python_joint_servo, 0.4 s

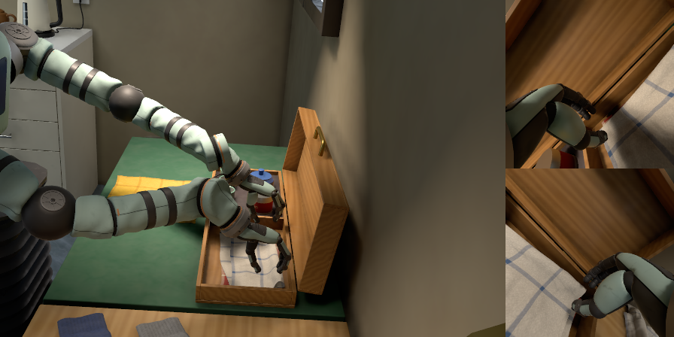R joints 62 28 -42 58 40 -59 57, 715 -170 845, 19 0 -98, 98 1 19, 31, tips 13 17 104, 17 61 105, 3 61 106. L joints 75 13 -57 42 39 -58 73, 715 37 845, 19 0 -98, -98 0 -19, 30, tips 13 -18 104, 17 -61 105, 4 -61 105. Torso joints 237. Base. Camera 630 -1145 1483, 3 92 -40, 100 0 8
right.servo_j([1.079, 0.493, -0.733, 1.021, 0.701, -1.029, 1.003])
right.gripper.move(0.031)
right.move_thumb(0.013, 0.017, 0.104)
right.move_index(0.017, 0.061, 0.105)
right.move_middle(0.003, 0.061, 0.106)
left.servo_j([1.305, 0.229, -1.000, 0.738, 0.685, -1.013, 1.271])
left.gripper.move(0.030)
left.move_thumb(0.013, -0.018, 0.104)
left.move_index(0.017, -0.061, 0.105)
left.move_middle(0.004, -0.061, 0.105)
torso.move(0.237)
base.move(0.000, 0.000, 0.000)

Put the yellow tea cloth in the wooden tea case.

right.servo_j([1.092, 0.514, -0.753, 1.051, 0.730, -1.056, 1.027])
right.move_thumb(0.013, 0.017, 0.105)
right.move_index(0.018, 0.061, 0.105)
left.servo_j([1.313, 0.257, -1.009, 0.793, 0.717, -1.057, 1.291])
left.move_index(0.017, -0.060, 0.105)
